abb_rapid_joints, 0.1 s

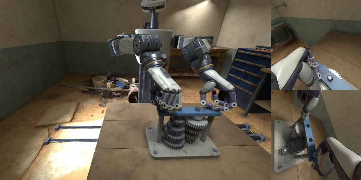R joints 88 9 -74 36 77 -57 -25, 805 -96 159, 19 -18 -97, 70 71 1, 5, tips 17 32 105, 18 61 108, 7 44 71, -10 40 63, -21 39 57. L joints 92 3 -94 41 53 -77 111, 802 85 157, 33 -19 -92, -50 -87 0, 5, tips 18 -32 105, 18 -61 107, 6 -44 71, -10 -40 63, -21 -40 57. Torso joints 603. Base. Camera 1124 -207 386, -90 6 -43, 6 100 3
T_ROB_R: MoveAbsJ [87.8,9.4,-74.2,35.5,77.3,-57.3,-25.5], vmax, fine, tool0;
T_ROB_R: g_MoveTo 4.7;
T_ROB_R: Set_thumb [17.3,32.5,105.4];
T_ROB_R: Set_index [18.0,60.6,107.6];
T_ROB_R: Set_middle [6.5,43.7,70.7];
T_ROB_R: Set_ring [-9.9,39.7,63.0];
T_ROB_R: Set_little [-21.0,39.2,56.7];
T_ROB_L: MoveAbsJ [92.1,2.8,-93.6,41.3,53.0,-77.2,111.3], vmax, fine, tool0;
T_ROB_L: g_MoveTo 4.7;
T_ROB_L: Set_thumb [17.7,-32.3,105.4];
T_ROB_L: Set_index [18.1,-60.5,107.1];
T_ROB_L: Set_middle [6.4,-43.6,70.9];
T_ROB_L: Set_ring [-9.7,-40.3,63.1];
T_ROB_L: Set_little [-20.9,-39.5,56.7];
Set_torso [602.9];
Set_base [0.0,0.0,0.0];

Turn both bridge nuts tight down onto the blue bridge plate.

T_ROB_R: MoveAbsJ [88.4,8.4,-75.0,34.2,72.1,-59.8,2.8], vmax, fine, tool0;
T_ROB_R: g_MoveTo 0.0;
T_ROB_R: Set_thumb [17.5,37.2,103.4];
T_ROB_R: Set_index [19.1,53.5,104.5];
T_ROB_R: Set_middle [6.5,43.7,68.4];
T_ROB_R: Set_ring [-9.9,39.8,60.6];
T_ROB_R: Set_little [-20.4,40.2,55.1];
T_ROB_L: MoveAbsJ [91.3,11.0,-89.8,49.1,57.8,-65.6,86.3], vmax, fine, tool0;
T_ROB_L: g_MoveTo 0.0;
T_ROB_L: Set_thumb [18.4,-36.5,104.4];
T_ROB_L: Set_index [19.1,-54.3,105.1];
T_ROB_L: Set_middle [6.3,-43.6,68.5];
T_ROB_L: Set_ring [-9.8,-40.3,60.7];
T_ROB_L: Set_little [-21.0,-39.5,54.7];
Set_base [0.0,-0.1,0.0];
